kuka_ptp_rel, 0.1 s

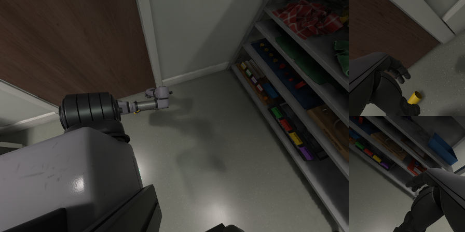R joints -9 120 130 72 -39 61, 486 -386 596, 0 0 -100, 100 0 0, 96, tips 15 -12 123, 26 105 124, 5 106 125, -16 106 122, -40 102 103. L joints -22 31 98 -1 -102 102, 189 541 173, -32 -6 -95, 22 -97 -1, 54, tips 15 -12 124, 24 -82 126, 5 -81 125, -11 -40 66, -27 -37 59. Torso joints 137. Base. Head 69 69. Camera 180 52 985, 13 34 -93, 93 -36 0

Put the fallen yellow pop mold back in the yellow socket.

R: PTP_REL {A1 0.04, A2 -0.08, A3 -0.01, A4 0.02, A5 -0.08, A6 -0.08}
L: PTP_REL {A1 -0.01, A2 -0.41, A3 -4.05, A4 -0.04, A5 2.11, A6 -0.93}
L: GRIP(54.2)
